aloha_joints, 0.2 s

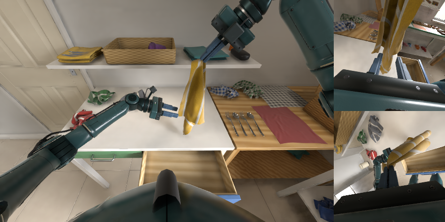R joints 88 36 -49 87 98 -97 -111, 517 -126 1269, 19 54 -82, -19 -80 -57, 2. L joints 51 22 -57 72 118 -54 -74, 531 -41 1006, 0 -95 -31, -100 -1 0, 36. Torso joints 471. Base. Head 0 43. Camera 112 0 1404, 73 0 -68, 0 -100 0
[0.898, 0.391, -1.000, 1.259, 2.060, -0.946, -1.283, 0.33, 1.531, 0.630, -0.850, 1.524, 1.704, -1.685, -1.945, 0.02, 0.471, 0.000, 0.000, 0.000, 0.000, 0.750]

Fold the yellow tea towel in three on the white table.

[0.898, 0.355, -1.007, 1.233, 2.043, -0.929, -1.284, 0.33, 1.531, 0.630, -0.850, 1.525, 1.704, -1.685, -1.945, 0.04, 0.471, 0.000, 0.000, 0.000, 0.002, 0.748]
